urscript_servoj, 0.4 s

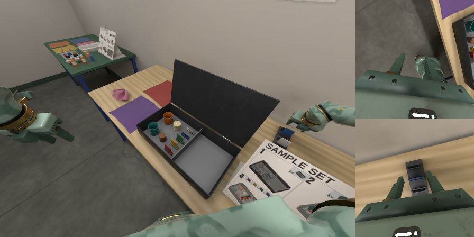R joints 100 85 -131 74 -123 43 53, 387 -728 108, 28 -42 -86, -83 -56 0, 58. L joints 110 71 -105 119 -122 95 15, 431 335 261, 17 -2 -99, -8 -100 0, 50. Torso joints 379. Base. Head -12 48. Camera 129 -16 614, 65 -14 -74, -21 -98 0
servoj([1.7448, 1.4836, -2.2810, 1.2879, -2.1383, 0.7519, 0.9261]) # right
rq_move(119) # right
servoj([1.9112, 1.2435, -1.8384, 2.0727, -2.1264, 1.6509, 0.2543]) # left
rq_move(140) # left
set_torso([0.379])
set_base([0.000, 0.000, 0.0000])
set_head([-0.2085, 0.8376])

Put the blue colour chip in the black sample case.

servoj([1.6480, 1.4144, -2.2994, 1.2187, -2.0842, 0.6390, 1.0003]) # right
